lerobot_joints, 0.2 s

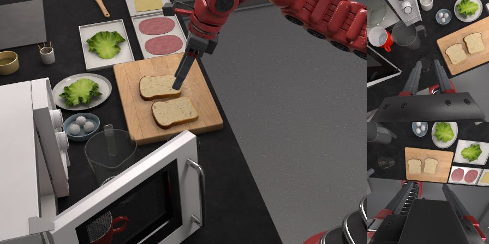R joints 60 37 -28 5 19 -40 4, 642 -309 384, 0 0 -100, 0 -100 0, 80. L joints -2 14 -32 24 -60 -37 160, 639 -39 261, 40 -10 -91, -32 -95 -4, 34. Torso joints 840. Camera 829 1058 1079, -13 -75 -65, -97 22 -6
{"right_j1.pos": 59.9, "right_j2.pos": 36.8, "right_j3.pos": -28.1, "right_j4.pos": 4.6, "right_j5.pos": 19.3, "right_j6.pos": -39.6, "right_j7.pos": 4.3, "right_grip.pos": 100, "left_j1.pos": -2.4, "left_j2.pos": 14.0, "left_j3.pos": -31.6, "left_j4.pos": 24.2, "left_j5.pos": -60.1, "left_j6.pos": -37.1, "left_j7.pos": 159.6, "left_grip.pos": 43, "t1.pos": 839.6}

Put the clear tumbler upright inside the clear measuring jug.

{"right_j1.pos": 59.7, "right_j2.pos": 36.8, "right_j3.pos": -28.1, "right_j4.pos": 4.6, "right_j5.pos": 19.3, "right_j6.pos": -39.6, "right_j7.pos": 4.3, "right_grip.pos": 100, "left_j1.pos": -3.8, "left_j2.pos": 13.7, "left_j3.pos": -31.6, "left_j4.pos": 24.2, "left_j5.pos": -61.0, "left_j6.pos": -37.1, "left_j7.pos": 160.8, "left_grip.pos": 43, "t1.pos": 839.5}
